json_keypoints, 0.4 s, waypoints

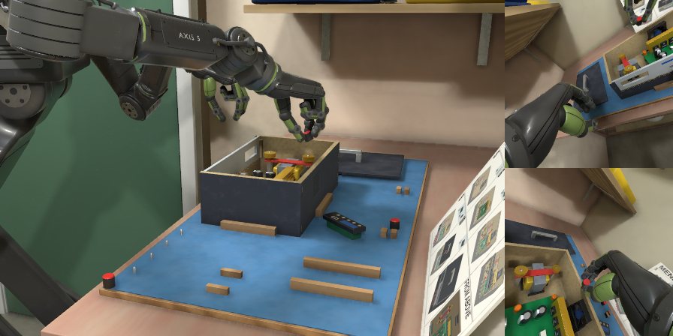R 552 -238 159, 26 18 -95, 87 38 31, 8, tips 14 35 125, 24 57 126, 6 59 126, -10 42 58, -22 41 53. L 421 40 136, 17 -3 -98, -97 17 -18, 18, tips 15 -31 124, 24 -63 126, 6 -63 125, -10 -40 66, -22 -39 59. Base. Camera 383 -1222 390, 7 95 -29, 100 -7 -1
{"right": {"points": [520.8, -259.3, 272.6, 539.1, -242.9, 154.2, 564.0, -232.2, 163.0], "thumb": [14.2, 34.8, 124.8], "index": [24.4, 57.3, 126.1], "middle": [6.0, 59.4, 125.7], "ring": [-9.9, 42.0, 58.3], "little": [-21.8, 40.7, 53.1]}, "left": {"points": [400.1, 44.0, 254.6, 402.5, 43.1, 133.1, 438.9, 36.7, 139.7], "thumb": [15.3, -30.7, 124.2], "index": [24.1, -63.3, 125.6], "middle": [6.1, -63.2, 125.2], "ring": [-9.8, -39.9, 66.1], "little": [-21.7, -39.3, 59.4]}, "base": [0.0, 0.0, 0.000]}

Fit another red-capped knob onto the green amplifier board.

{"right": {"points": [431.5, -235.1, 261.3, 484.6, -226.7, 153.5, 500.3, -219.6, 163.7], "thumb": [16.3, 45.7, 121.8], "index": [23.1, 50.2, 123.7], "middle": [5.9, 56.3, 124.5], "ring": [-9.9, 43.0, 56.3], "little": [-21.8, 41.7, 52.1]}, "left": {"points": [400.9, 43.8, 254.4, 402.1, 43.1, 132.8, 439.5, 36.7, 139.3], "thumb": [15.3, -30.4, 124.2], "index": [24.1, -63.2, 125.6], "ring": [-9.9, -39.9, 66.2], "little": [-21.2, -39.1, 59.5]}, "base": [0.6, -0.3, 0.000]}
